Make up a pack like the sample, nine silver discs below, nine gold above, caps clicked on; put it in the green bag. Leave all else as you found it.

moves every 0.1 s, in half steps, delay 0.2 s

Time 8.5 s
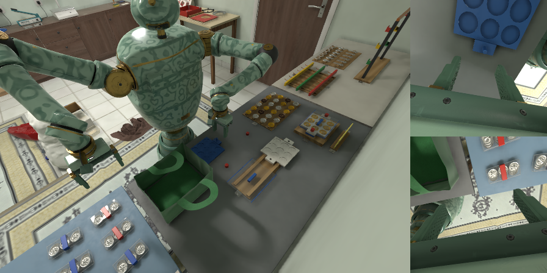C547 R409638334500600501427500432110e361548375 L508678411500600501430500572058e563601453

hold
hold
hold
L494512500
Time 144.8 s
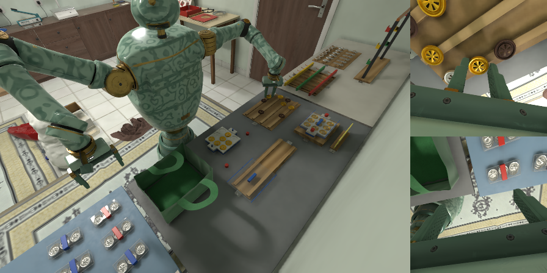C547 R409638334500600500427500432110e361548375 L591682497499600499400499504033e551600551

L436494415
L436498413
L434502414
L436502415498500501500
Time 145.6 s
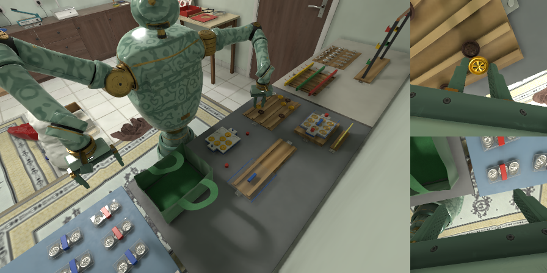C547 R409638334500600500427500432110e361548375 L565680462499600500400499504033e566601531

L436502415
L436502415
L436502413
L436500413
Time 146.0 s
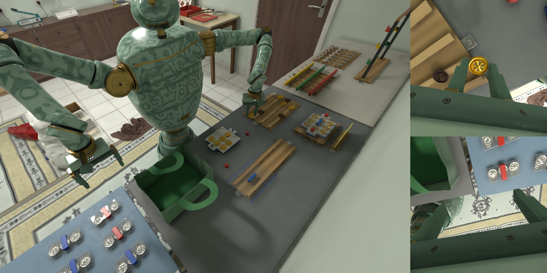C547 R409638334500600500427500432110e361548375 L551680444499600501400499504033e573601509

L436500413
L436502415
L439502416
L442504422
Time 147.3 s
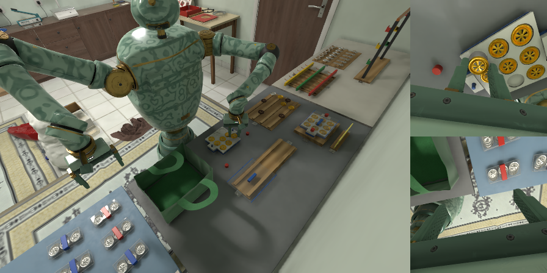C547 R409638334500600501427500432110e361548375 L527681412499600500400499504033e569603467

L500518500
L500510500
L501508502
hold
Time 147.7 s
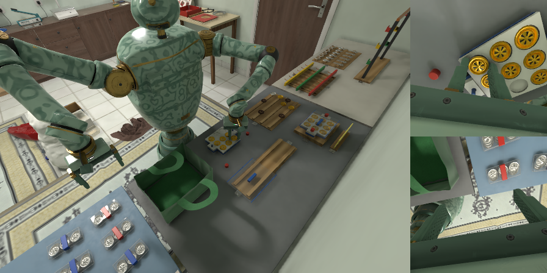C547 R409638334500600501427500432110e361548375 L527685412499600500400499504033e569606467

hold
hold
L498502501500500500510
L498502501500500500504
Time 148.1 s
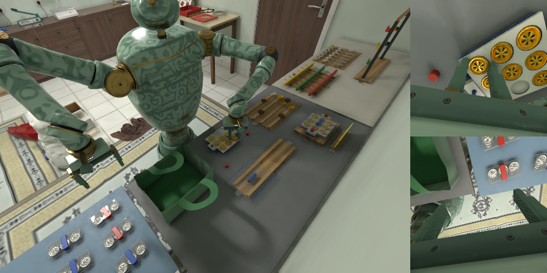C547 R409638334500600501427500432110e361548375 L527686412499600500400499504033e569607467

L500502500
hold
L506490505
L517468514
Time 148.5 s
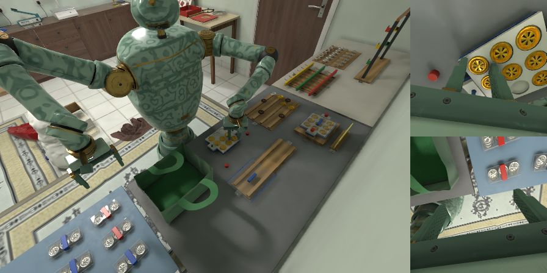C547 R409638334500600501427500432110e361548375 L527686412499600500400499504037e569607467

L537462532
L565474555
L584492570500500500504
L590500575
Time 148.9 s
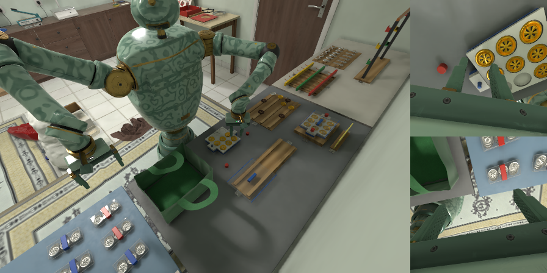C547 R408638334500600501427500432110e361548375 L531681415499600500400499504037e571603472

L588502575
L588502575
L590502575
L590502575
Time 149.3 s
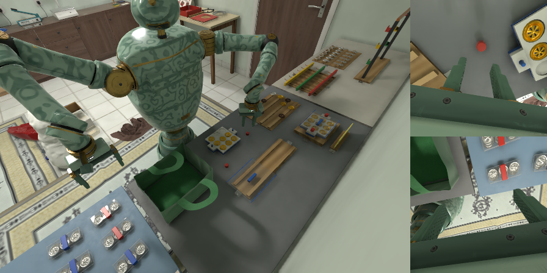C547 R409638334500600501427500432110e361548375 L551679432499600499400499504041e574602500

L589502573
L589502573
L590502575
L590502575
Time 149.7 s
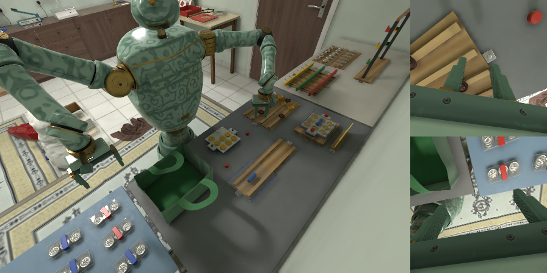C547 R409638334500600501427500432110e361548375 L571679447499600499400499504041e571601519

L589502573e482492543
L589504573
L587502572
L588504573
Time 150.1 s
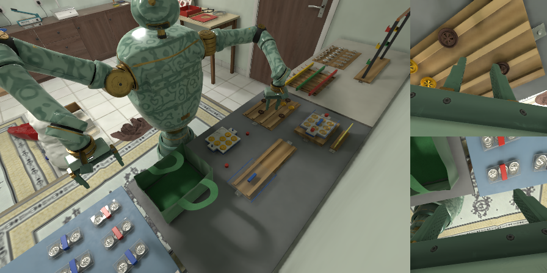C547 R409638334500600501427500432110e361547375 L590679463499600500400499504041e567600529

L576504562
L554510546
L531510526
L513506509
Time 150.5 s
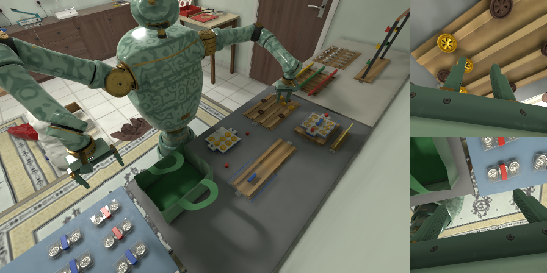C547 R409638334500600501427500432110e361547375 L607680477499600499400499504041e565601532

hold
L500502500
hold
L500510500
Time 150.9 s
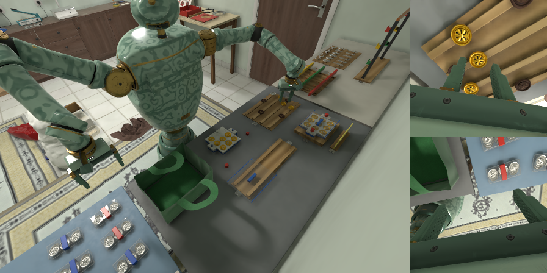C547 R409638334500600501427500432110e361547375 L610681479499600500400499504041e566601531

L500524500
L501530502
L501526502
L498518501
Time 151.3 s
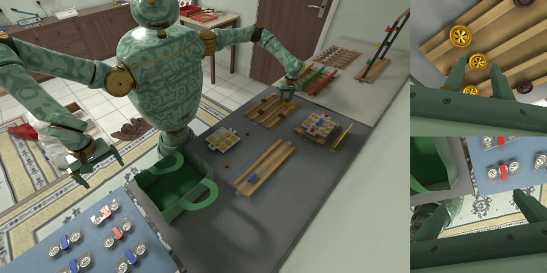C547 R409638334500600501427500432110e361547375 L610684479499600500400499504041e566602531

L500510500
L500506500
hold
hold
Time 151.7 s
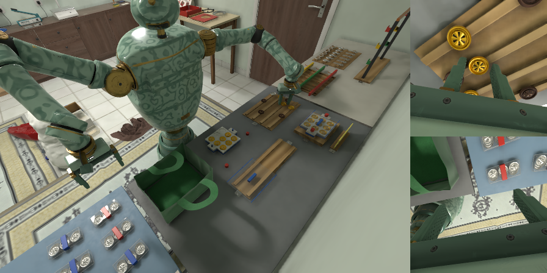C547 R409638334500600501427500432110e361547375 L610687479499600500400499504041e566603530

L500500500500500500489
hold
hold
hold
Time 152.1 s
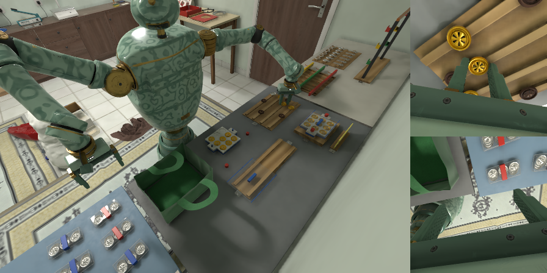C547 R409638334500600501427500432110e361547375 L610687479499600500400499504033e566603530

L499502503500500500496
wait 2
L500502500
hold
L497498499
L490480495
L477460488
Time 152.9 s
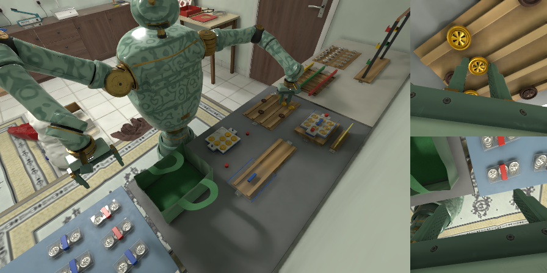C547 R409638334500600501427500432110e361547375 L610687479499600500400499504033e566603530

L449464472
L420480458
L407492449
L404498448
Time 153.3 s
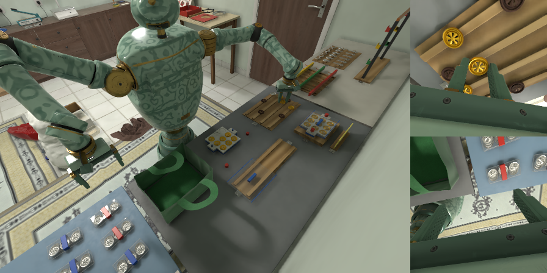C547 R409638334500600500427500432110e361547375 L604681476500600500400500504033e565601533

L402502448e509494487
L402504448
L404502448
L402504447
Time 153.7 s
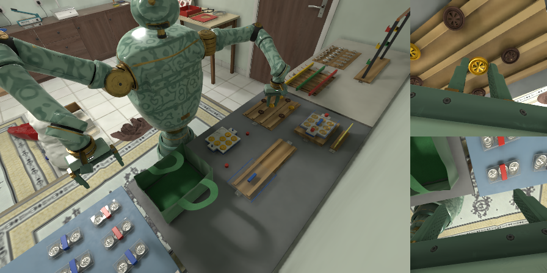C547 R409638334500600500427500432110e361548375 L582679464500600500400500504033e566600531

L402502448
L402502448
L404502448
L404502448e522498414
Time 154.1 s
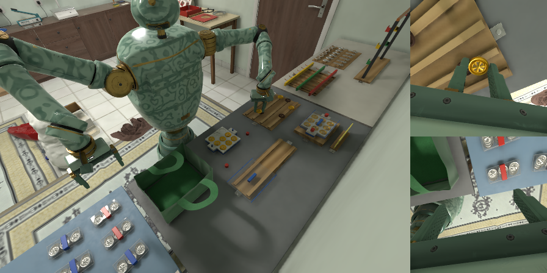C547 R409638334500600500427500432110e361548375 L562679453500600500400500504033e571602520

L404502448
L404502448
L404502448
L407502449
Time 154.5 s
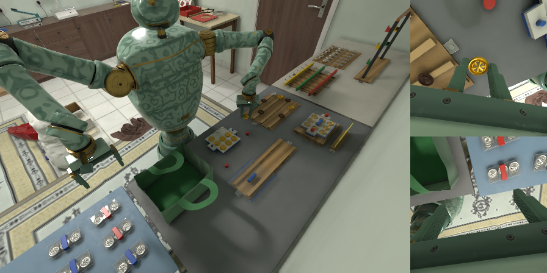C547 R409638334500600500427500432110e361547375 L544679443500600500400500504033e574602506

L407502449
L412504454
L432508462
L455510476
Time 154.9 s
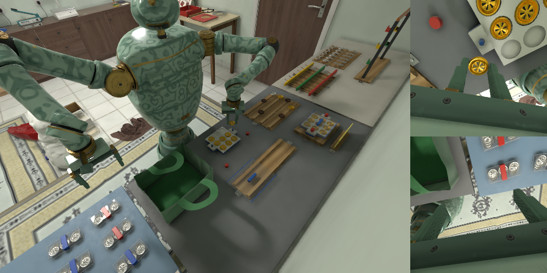C547 R409638334500600500427500432110e361548375 L521679431499600500400499504033e572604476

L478508490
hold
L500502500
hold
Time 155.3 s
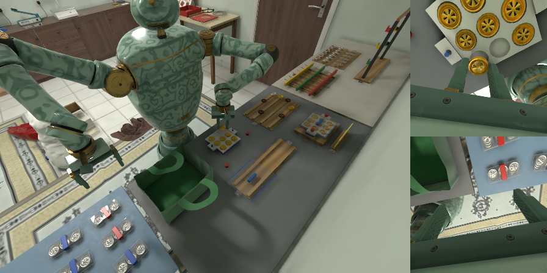C547 R409638334500600501427500432110e361548375 L513681427499600500400499504033e570605468

L500504500
L500516500
L499526498
L501526497
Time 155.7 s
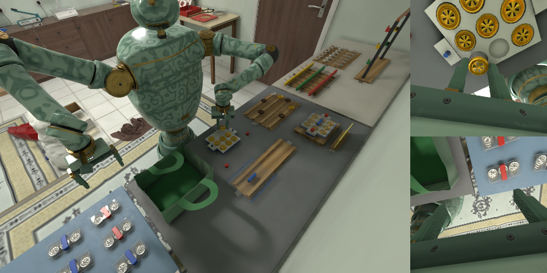C547 R408638334500600501427500432110e361548375 L513682427499600500400499504033e570606468

L500518500
L501512502
hold
L500504500
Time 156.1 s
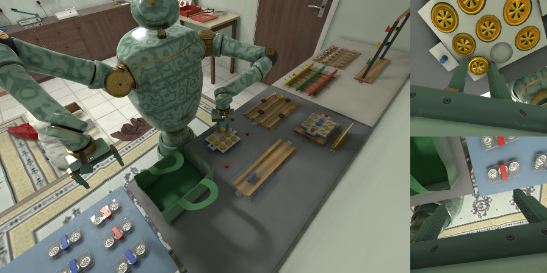C547 R409638334500600501427500432110e361548375 L513686427499600500400499504033e569609468

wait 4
L498500501
hold
L498502501
hold
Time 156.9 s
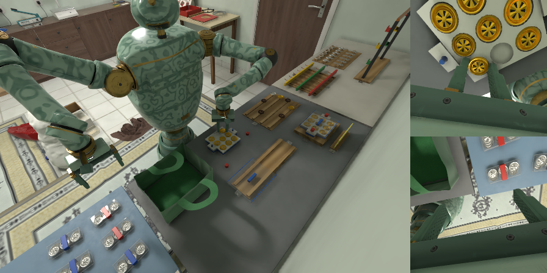C547 R409638334500600501427500432110e361548375 L513686427499600500400499504033e569609468

L501504502
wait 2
L500502500500500500510
L500502500500500500504
hold
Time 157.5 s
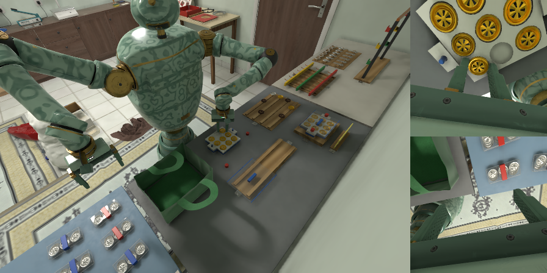C547 R409638334500600501427500432110e361548375 L513686427499600500400499504033e569609468

hold
L501498502
L512480505
L529464512
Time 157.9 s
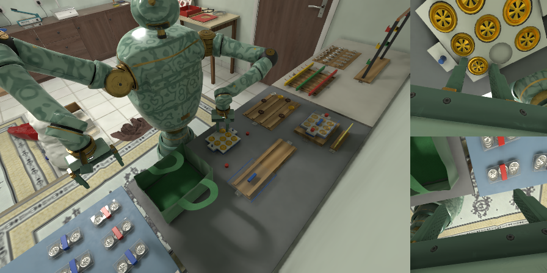C547 R409638334500600501427500432110e361548375 L513686427499600500400499504037e569609468

L558468526
L585484537500500500504
L600496545
L603500543
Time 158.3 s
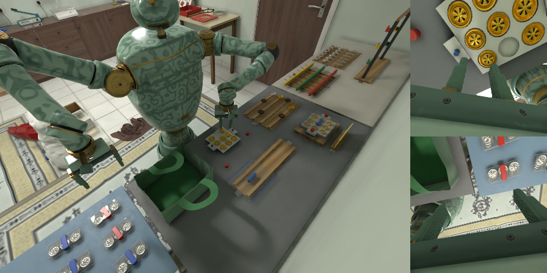C547 R408638334500600501427500432110e361548375 L522680430499600500400499504038e573603482

L603502543
L603502542
L603502543
L603502543
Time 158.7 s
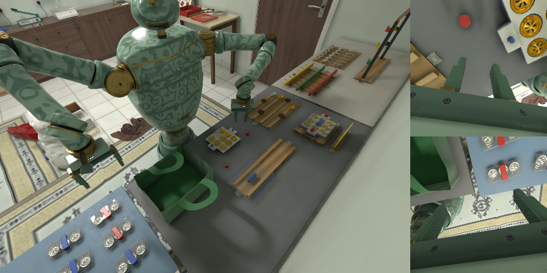C547 R409638334500600501427500432110e361548375 L544679439498600500400498504041e574602504

L603502543
L603502543
L603502543
L603502543
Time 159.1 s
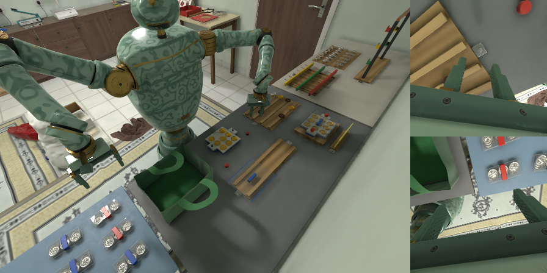C547 R409638334500600501427500432110e361548375 L566679448498600500400498504041e571601519

L603502542
L603502542
L603504543
L603502542
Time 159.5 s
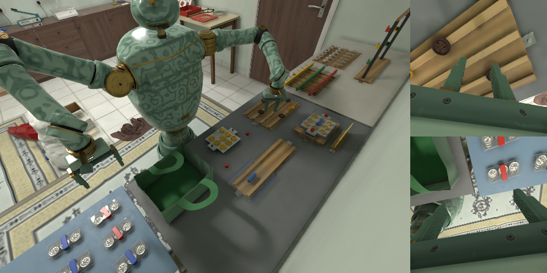C547 R409638334500600501427500432110e361548375 L588679457499600500400499504041e569601524

L600502540
L595504538e508498479
L574508529
L550510518
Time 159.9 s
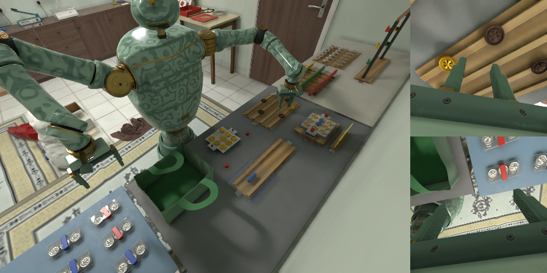C547 R409638334500600500427500432110e361548375 L609680466498600499400498504041e570602522

L524510509
hold
hold
hold
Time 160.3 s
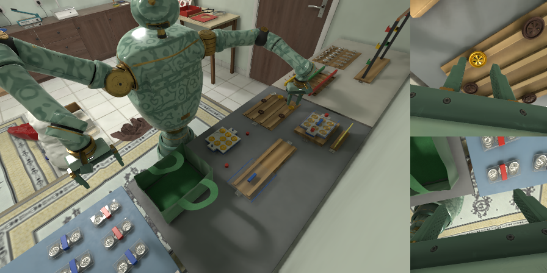C547 R409638334500600501427500432110e361547375 L619681470499600500400499504041e571603519

hold
hold
L500516500
L500528500
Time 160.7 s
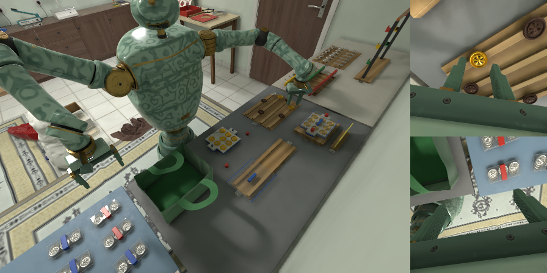C547 R409638334500600501427500432110e361547375 L618681469499600500400499504041e571603519

L500530500
L499524503
L498514501
hold
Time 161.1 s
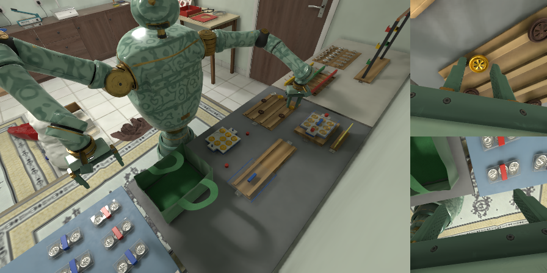C547 R409638334500600501427500432110e361547375 L618686469499600500400499504041e571604518

L500502500
L500502500500500500489
hold
hold
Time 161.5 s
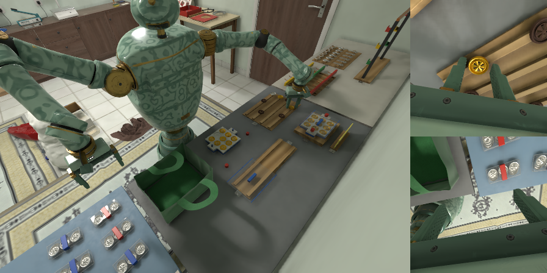C547 R409638334500600501427500432110e361547375 L618687469499600500400499504041e571605518

hold
L501502502500500500497
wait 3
L488480495
L474460489
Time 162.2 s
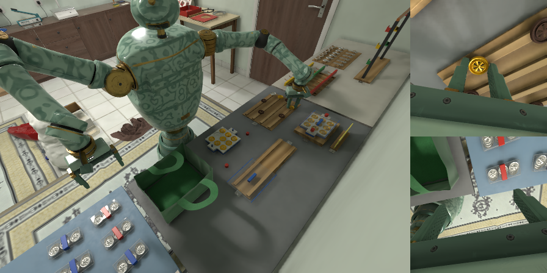C547 R409638334500600501427500432110e361547375 L618687470499600500400499504033e571605518

L444462475
L415478463
L401492457
L398500454
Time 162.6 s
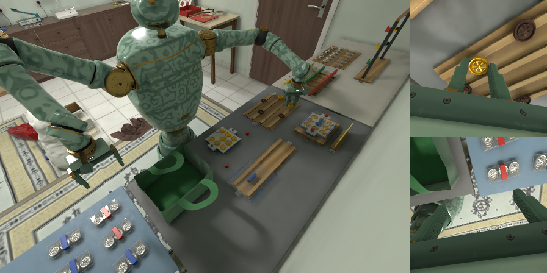C547 R409638334500600501427500432110e361547375 L610680466500600500400500504033e569602523

L399504456e503492495
L396504455
L398502454
L399502456
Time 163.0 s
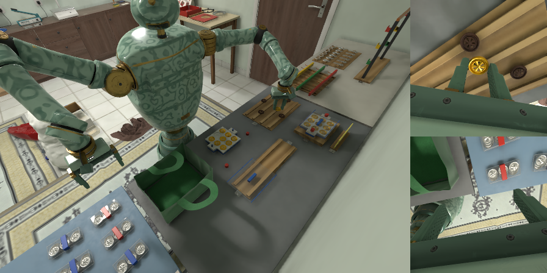C547 R409638334500600501427500432110e361548375 L589679457500600500400500504033e570601522

L397502457
L397502457
L398502454
L400502453
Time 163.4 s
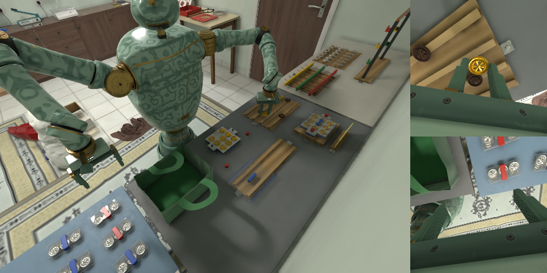C547 R409638334500600500427500432110e361548375 L568679447500600500400500504033e572601515

L399502456e511498421
L399502456e508496412
L400502455
L400502455
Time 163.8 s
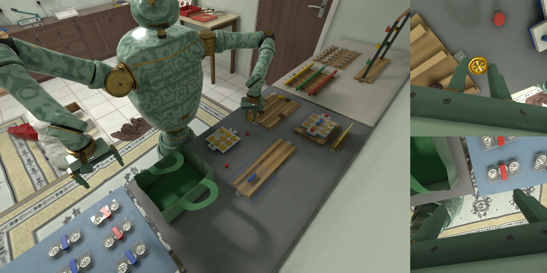C547 R409638334500600500427500432110e361547375 L546679438499600500400499504033e574602499

L399502456
L399502456
L401502457
L408504459
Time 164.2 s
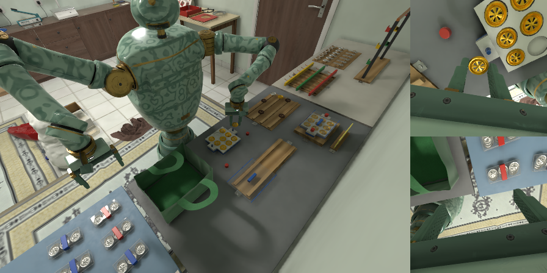C547 R409638334500600500427500432110e361547375 L525679428499600500400499504033e572603476

L429508467
L452510479
L476508491
hold
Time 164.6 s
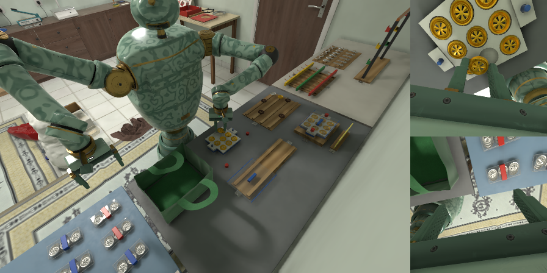C547 R408638334500600501427500432110e361547375 L508680421499600501400499504033e567604461

hold
L500502500
L500504500
L500514500
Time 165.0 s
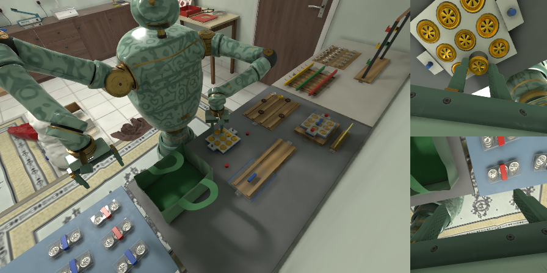C547 R409638334500600501427500432110e361547375 L505681420499600500400499504033e565605458

L500526500499502498500
L500524500
L500518500
L500512500
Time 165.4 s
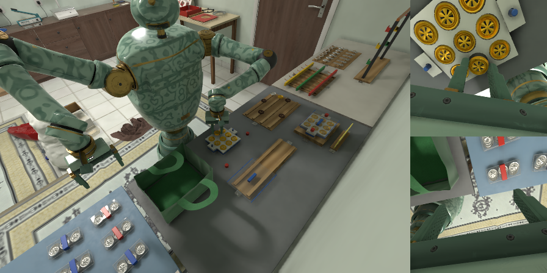C547 R409638334500600501427500432110e361548375 L505684420499600500400499505033e564607457

L501508502
hold
hold
L500502500
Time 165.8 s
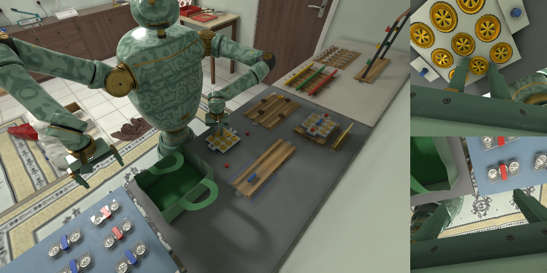C547 R409638334500600501427500432110e361548375 L505686420500600500400500505033e564608457

hold
L500502500500500500504
hold
hold
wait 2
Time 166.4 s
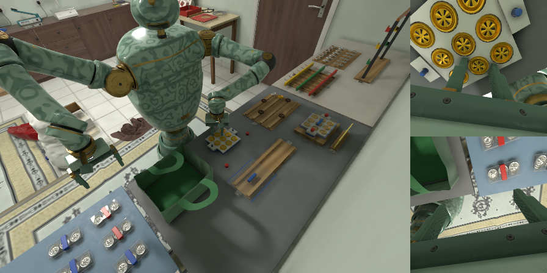C547 R409638334500600501427500432110e361547375 L506686420500600500400500505037e564608457

hold
L511480495
L527460485500502500500
L558460470500512500500
L585476455500524500495
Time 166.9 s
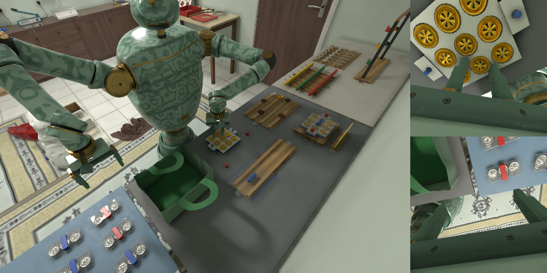C547 R409638334500600501427500432110e361547375 L508682418500600500400500505037e565605459

L596488452500534500500
L596492452500538500500
L588494454500540500500
L585496455500540500500
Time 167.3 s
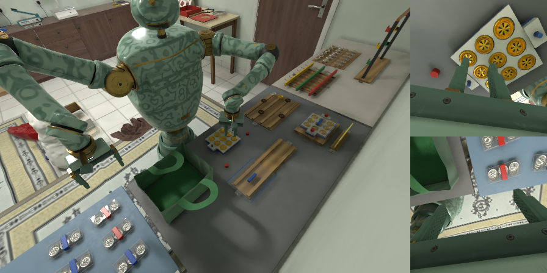C547 R409638334500600501427500432110e361548375 L524678410499600500403499524032e568603464

L583496456499540498500
L585496455499540498500
L590494453499540498500
L593494450499540498500
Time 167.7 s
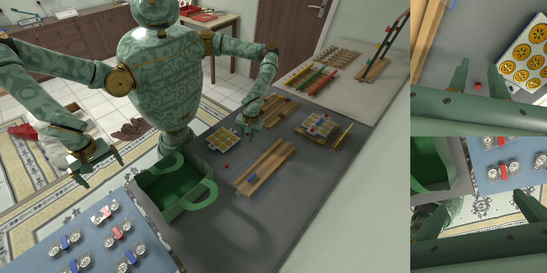C547 R409638334500600500427500432110e361547375 L545676399499600500415499553032e569604466

L597494449499534498500
L592494451499526498500
L576496460497514499500
L552498473
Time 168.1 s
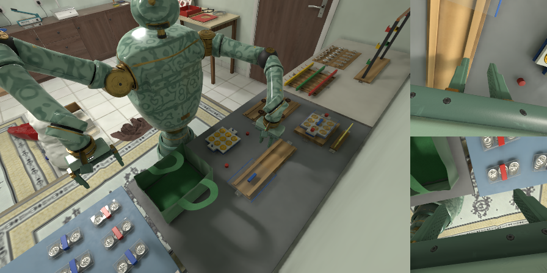C547 R409638334500600500427500432110e361547375 L565675388499600501431499572032e566607460

L527500485499500498500
hold
hold
hold
